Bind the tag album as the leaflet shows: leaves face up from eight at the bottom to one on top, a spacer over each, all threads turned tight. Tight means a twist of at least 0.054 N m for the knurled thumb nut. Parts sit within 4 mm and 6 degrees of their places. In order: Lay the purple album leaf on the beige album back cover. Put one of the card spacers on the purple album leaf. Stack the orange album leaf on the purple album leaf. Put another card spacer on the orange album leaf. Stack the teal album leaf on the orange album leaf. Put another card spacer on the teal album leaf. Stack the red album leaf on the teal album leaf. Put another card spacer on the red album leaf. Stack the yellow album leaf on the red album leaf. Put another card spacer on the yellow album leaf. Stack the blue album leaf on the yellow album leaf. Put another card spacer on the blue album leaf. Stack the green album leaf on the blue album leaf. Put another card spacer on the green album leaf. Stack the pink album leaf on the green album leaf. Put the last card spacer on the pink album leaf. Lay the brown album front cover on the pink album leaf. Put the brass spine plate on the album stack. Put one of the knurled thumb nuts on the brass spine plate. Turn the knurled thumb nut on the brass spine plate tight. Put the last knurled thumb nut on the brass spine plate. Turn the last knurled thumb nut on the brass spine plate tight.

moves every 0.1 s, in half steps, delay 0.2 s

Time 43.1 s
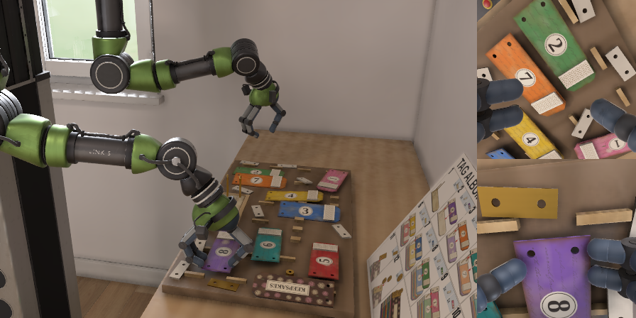C522 R493638452502600499402502519045t500469629i512531631m488531631e391564451 L519610573499600500579500562050t500535631i512467632m488467632e419564560

R497408537508544475500
R496420555514564473500
R500446570522582475500
R504468579528592476500
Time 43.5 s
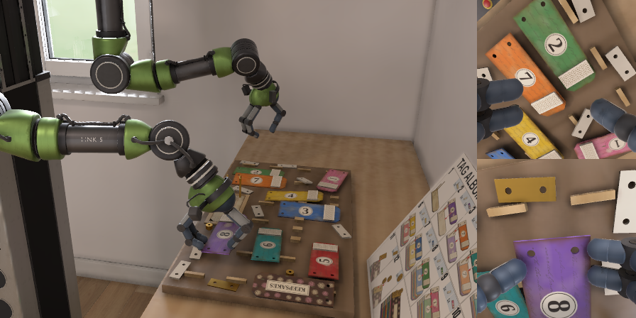C522 R493628455510600500405509528045t500469629i512531631m488531631e386563449 L519610573499600500579500562050t500535631i512467632m488467632e419564560

R507484585533598481500
R506494587537602485500
R506496589540602492500
R506498589544602498500
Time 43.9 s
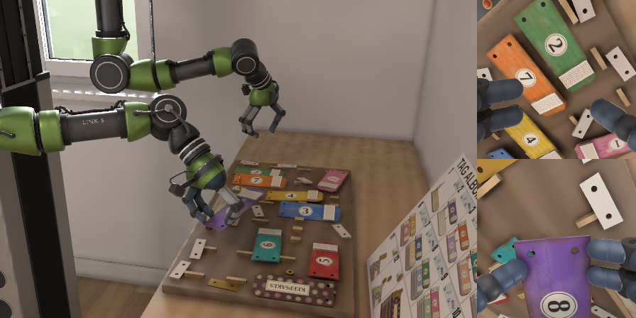C522 R494621466523597505428513568045t500469629i512531631m488531631e387563446 L519610573499600500579500562050t500535631i512467632m488467632e419564560

R506498589545600501500
R504498588546598506500
R504498588546596511500
R504498588549596514500
